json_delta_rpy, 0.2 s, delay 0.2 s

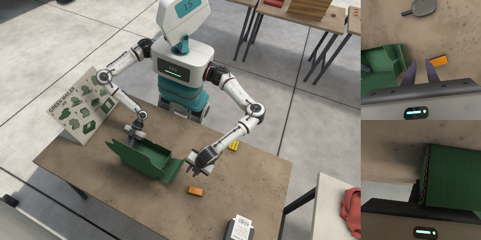R 563 -89 31, 83 0 -56, 0 100 1, 10. L 510 319 122, 0 -22 -97, 3 97 -22, 30. Base. Camera 981 451 1220, -55 -25 -80, -47 88 4

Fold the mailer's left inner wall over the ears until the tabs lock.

{"right": {"grip": 0.06}, "left": {"position": {"x": 2.7, "y": -31.7, "z": 13.6}, "rotation": {"roll": 0.1, "pitch": -0.1, "yaw": -0.1}, "grip": 0.39}}
